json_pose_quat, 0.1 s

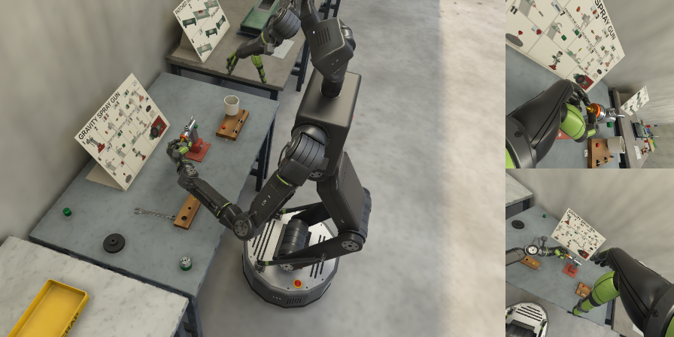R 294 35 1298, 0 0 -100, 100 0 0, 96, tips 15 -12 123, 21 106 124, 4 106 125, -13 107 122, -28 104 102. L 541 60 930, 3 -100 -1, -95 -3 32, 8, tips 19 -30 107, 19 -61 106, 7 -44 65, -10 -42 58, -22 -40 53. Base. Camera 0 1000 2042, 16 -62 -77, -95 -31 6
{"right": {"position": [0.294, 0.035, 1.298], "rotation": [0.000, -0.707, -0.707, 0.001], "gripper": 0.096, "thumb": [0.015, -0.012, 0.123], "index": [0.021, 0.106, 0.124], "middle": [0.004, 0.106, 0.125], "ring": [-0.013, 0.107, 0.122], "little": [-0.028, 0.104, 0.102]}, "left": {"position": [0.541, 0.060, 0.930], "rotation": [0.565, 0.585, -0.405, 0.417], "gripper": 0.008, "thumb": [0.019, -0.030, 0.107], "index": [0.019, -0.061, 0.106], "middle": [0.007, -0.044, 0.065], "ring": [-0.010, -0.042, 0.058], "little": [-0.022, -0.040, 0.053]}, "base": [0.000, 0.000, 0.000]}

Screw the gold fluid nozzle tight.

{"right": {"rotation": [0.000, -0.707, -0.707, 0.000]}, "left": {"position": [0.540, 0.058, 0.930], "rotation": [0.611, 0.629, -0.330, 0.350], "gripper": 0.011, "thumb": [0.019, -0.028, 0.107], "index": [0.018, -0.063, 0.107], "middle": [0.007, -0.044, 0.066], "little": [-0.022, -0.041, 0.053]}}
